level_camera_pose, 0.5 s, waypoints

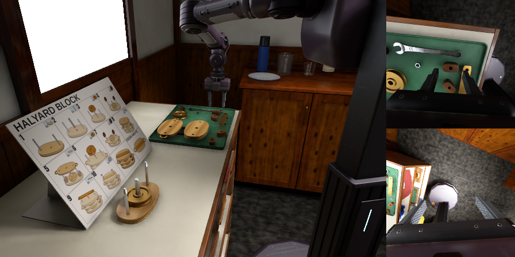R 560 129 1268, 0 100 0, 98 0 18, 110. L 110 451 1233, 0 100 0, 97 0 -23, 52. Base. Camera 1371, 0 42 91, 100 0 0
R640532567500600500598500518110 L528613558500600500597500477052 B500500500

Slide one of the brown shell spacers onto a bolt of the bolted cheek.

L527621558500600500597500478052
